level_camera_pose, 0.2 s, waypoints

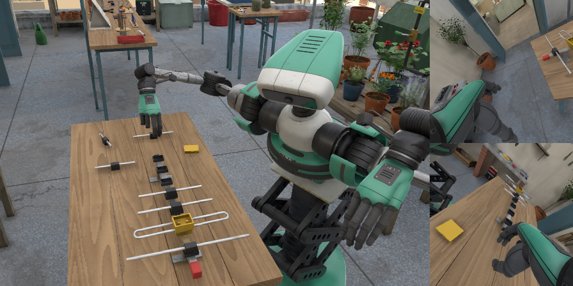R -203 658 1205, 0 100 -1, 28 -1 -96, 37, tips 15 21 124, 24 73 126, 6 73 125, -10 40 66, -21 39 59. L 305 494 545, 0 100 0, 75 0 66, 96, tips 15 12 123, 21 -106 124, 4 -106 125, -13 -107 122, -28 -104 102. Base. Camera 758, 1 51 86, 100 -3 0
R449664551500600499528499404037t500500500i500500500m500500500r500500500l500500500 L576624386500600500575500566096t500500500i500500500m500500500r500500500l500500500 B500500500

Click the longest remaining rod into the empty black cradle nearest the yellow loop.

R445668566500600500529500404037t500499501m500500501r500500499l501500499
